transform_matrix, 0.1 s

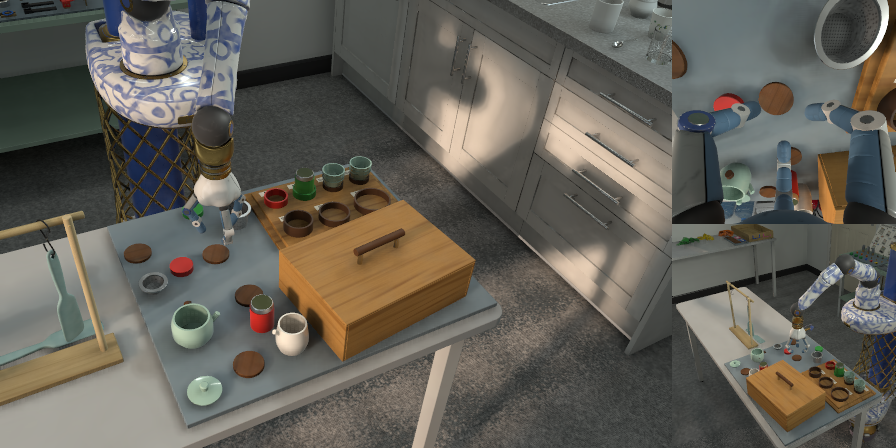R 538 6 82, 0 0 -100, 50 87 0, 55, tips 0 -38 144, 30 17 140, -30 17 141. Base. Camera 1551 -264 979, -68 36 -64, 43 90 6
matrix: -0.866 0.501 0.000 0.538 0.501 0.866 0.002 0.006 0.001 0.001 -1.000 0.082; gripper: 0.055; thumb: 0.000 -0.038 0.144; index: 0.030 0.017 0.140; middle: -0.030 0.017 0.141
base: 0.000 0.000 0.000

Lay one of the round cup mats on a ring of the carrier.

matrix: -0.865 0.502 0.001 0.537 0.502 0.865 0.000 -0.006 -0.001 0.000 -1.000 0.055; gripper: 0.041; thumb: 0.000 -0.035 0.141; index: 0.027 0.016 0.138; middle: -0.027 0.016 0.138
